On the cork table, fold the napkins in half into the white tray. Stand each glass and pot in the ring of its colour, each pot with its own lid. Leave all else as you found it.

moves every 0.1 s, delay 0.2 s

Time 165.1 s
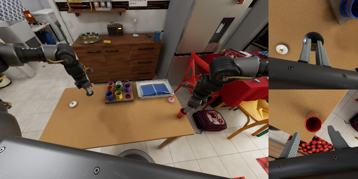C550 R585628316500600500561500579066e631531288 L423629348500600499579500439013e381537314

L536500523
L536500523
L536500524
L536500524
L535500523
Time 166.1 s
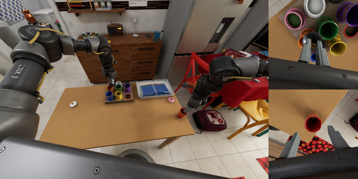C550 R585628316500600500561500579066e631531288 L460629373500600499579499439013e423539332

L535500524
L534501523
L530506520
L524512516
L514517510
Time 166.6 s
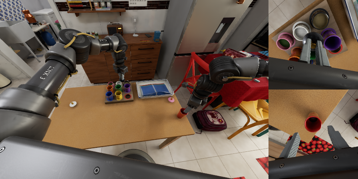C550 R585628316500600500561500579066e631531288 L478629386500600499579499439013e451545333

L506519505
L500518502
L499513500
L499507500
hold
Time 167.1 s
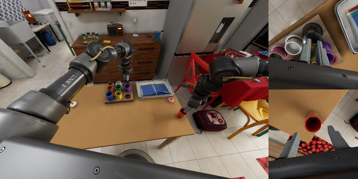C550 R585628316500600500561500579066e631531288 L483638389500600500579500439013e462554332

hold
hold
hold
L500501500
L500503501
L500505501
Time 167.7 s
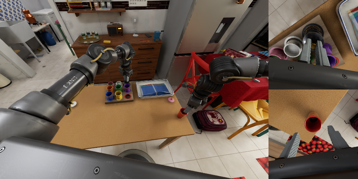C550 R585628316500600500561500579066e631531288 L483639389500600500579500439013e462555332

L500505501
L500504500
L500504499
L500504500
L500504500
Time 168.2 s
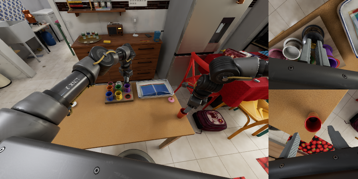C550 R585628316500600500561500579066e631531288 L483642390500600500579500439013e463557332

hold
L500501500
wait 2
L500503500
L500504500
L500506500
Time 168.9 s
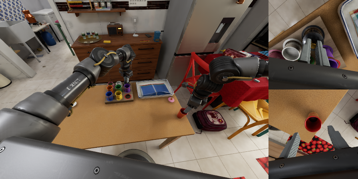C550 R585628317500600500561500579066e631531288 L483643390500600500579500439013e463558331

L500508500
L500509500
L500511500
L500513500
L499514499
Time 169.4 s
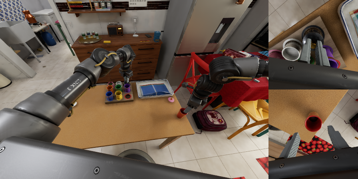C550 R585628317500600500561500579066e631531289 L483643391500600500579500439013e464559332

hold
hold
hold
L500509499
L500506499
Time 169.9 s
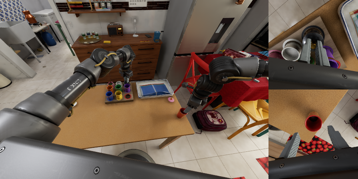C550 R585628317500600500561500579066e631531289 L483643391500600501579500439013e463559332

L500502499
L499498499
L499495499
L500492500
L500493500
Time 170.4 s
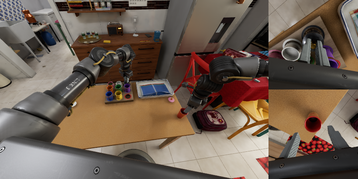C550 R585628316500600500561500579066e631531288 L483642389500600500579500439013e462557331

hold
hold
hold
L500502500
L500504499
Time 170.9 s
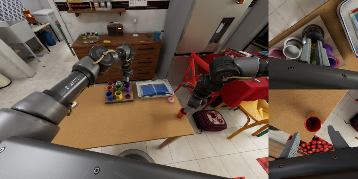C550 R585628316500600500561500579066e631531288 L483641390500600500579500439013e463556332

L500506499
L500505500
L500503500
L500501500
hold
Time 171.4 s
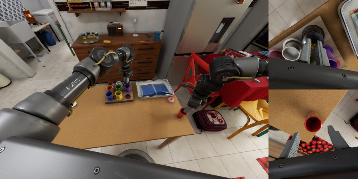C550 R585628316500600500561500579066e631531288 L483643390500600500579500439013e463558331

hold
L500500500500500500521
hold
hold
hold
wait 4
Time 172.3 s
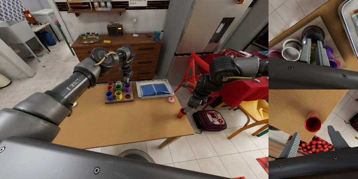C550 R585628316500600500561500579066e631531288 L483643390500600500579500439022e463558331

hold
hold
L500493500
L499486499
L493479497
L484476493
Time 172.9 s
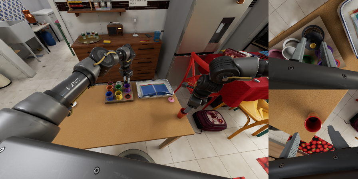C550 R585628316500600500561500579066e631531288 L483640390500600500579500439034e462556332

L471483487
L462492483
L457498480e434487502
L456500479e439488497
L457500479
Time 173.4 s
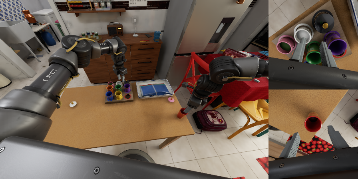C550 R585629316500600500561500579066e631531288 L468634383500600500579500439034e435546334

L458501479
L457499480
L456500479
L456500479
L457500480
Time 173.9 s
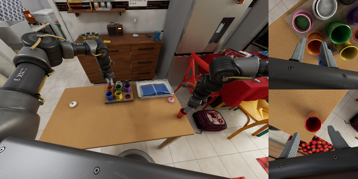C550 R585628316500600500561500579066e631531288 L446634372500600500579500439034e408543329

L457500480
L457500480e461496479
L457500480
L457500480
L457500479
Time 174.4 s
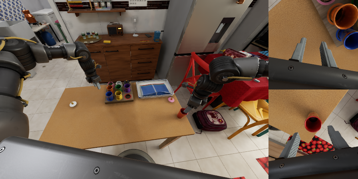C550 R585628316500600500561500579066e631531288 L424634361500600500579500439034e386542318

L456500479
L457501480
L458503481
L460507482e475503474
L463511482
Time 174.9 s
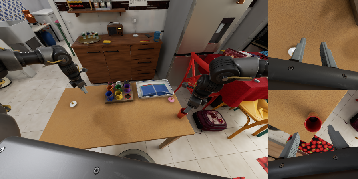C550 R585628316500600500561500579066e631531288 L402634351500600500579500439034e369544304

L466515483
L467517484
L467519485
L469520486
L479523490
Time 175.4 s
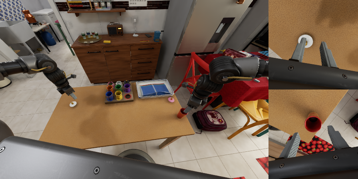C550 R585628316500600500561500579066e631531288 L383642342500600499579499439034e359548292

L489524495
L497523499
L500520500
L501514500
L500508499
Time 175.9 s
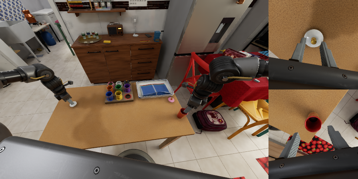C550 R585628316500600500561500579066e631531288 L377654339500600499579499439034e358553291

L500504499
L500501500
hold
hold
hold
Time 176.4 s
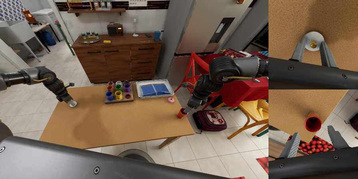C550 R585628316500600500561500579066e631531288 L377656339500600500579500439034e359554291

L500500500500500500492
hold
L500500500500500500492
L500500499500500500492
L500499499500500500492
L500499500500500500492
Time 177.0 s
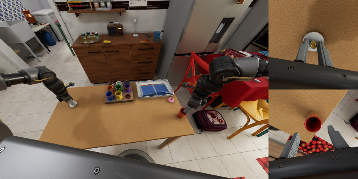C550 R585628316500600500561500579066e631531288 L378656339500600500579500439018e359554291

L500500500500500500494
L500500500
L500500500500500500495
hold
hold
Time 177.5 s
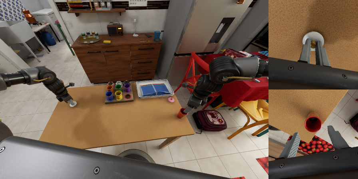C550 R585628316500600500561500579066e631531288 L377656339500600499579499439013e359554291

L500493500
L500485500
L500475500
L500468499
L501465500
L502466501
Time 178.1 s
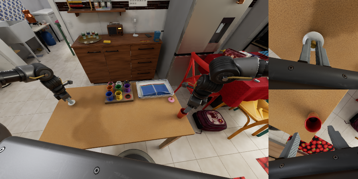C550 R585628316500600500561500579066e631531288 L377647339500600500579500439013e357551289

L506467503
L512469506e504486505
L522476512e511485515
L532484517e517487524
L537493519e522487529
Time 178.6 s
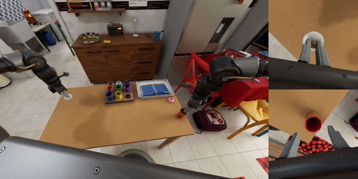C550 R585628317500600500561500579066e631531288 L382631342500600500579500439013e358545290

L539498521e525486530
L539500521
L539500520
L539500520
L539500521
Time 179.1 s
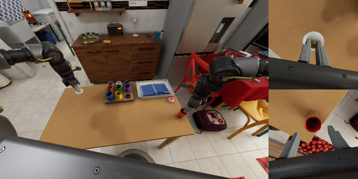C550 R585628316500600500561500579066e631531288 L402629352500600499579500439013e371540305

L540499521
L539500520
L538500520
L538500520
L539499520e538497521
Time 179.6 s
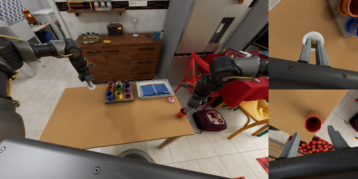C550 R585628316500600500561500579066e631531288 L422629363500600499579500439013e387540318

L539499520
L538499520
L539500520
L539500521
L539500520
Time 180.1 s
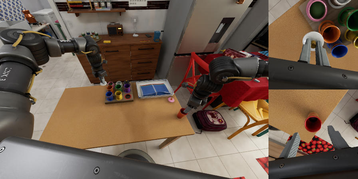C550 R585629316500600500561500579066e631531288 L442629374500600499579499439013e407540329

L538500520
L537500520
L533505517
L528511514
L516517509
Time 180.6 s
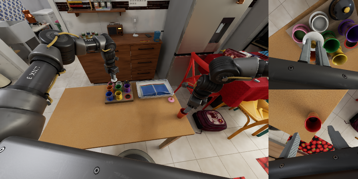C550 R585629316500600500561500579066e631531288 L461630385500600499579499439013e432544334

L506520504
L500518501
L499513500
L500506499
L501502499
